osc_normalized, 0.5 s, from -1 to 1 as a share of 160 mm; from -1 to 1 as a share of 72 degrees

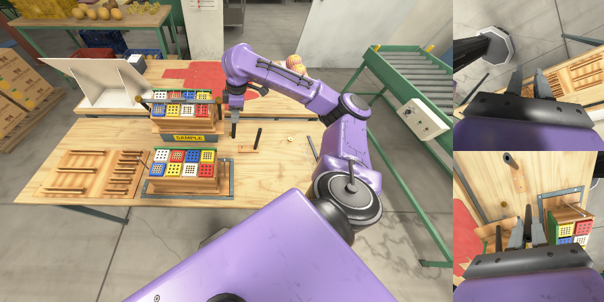R 469 -286 243, 0 1 -100, -85 53 1, 17. L 309 383 322, 0 0 -100, 94 35 0, 26. Base. Head -31 57. Camera 111 -36 666, 47 -28 -83, -51 -86 0

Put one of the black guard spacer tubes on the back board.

[0.094, 0.704, 0.250, 0.000, 0.000, 0.000, 0.76, 0.000, 0.000, 0.000, 0.000, 0.000, 0.000, 0.45, 0.000, 0.000, 0.000, 0.000, 0.000]
